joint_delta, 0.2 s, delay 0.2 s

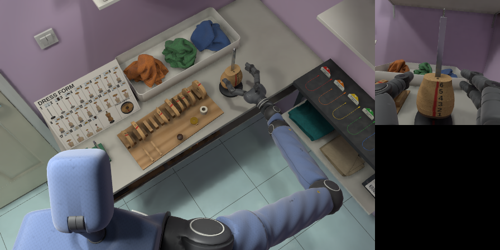R joints 40 45 -71 71 17 27 151, 982 -267 170, 73 68 1, 68 -73 3, 109, tips 0 -68 177, 15 64 178, -15 65 179. Torso joints 911. Base. Camera -58 -271 1668, 44 12 -89, 16 -99 -5

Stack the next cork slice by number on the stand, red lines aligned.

R597593425624311475338502i500503500m500502500 B500500500
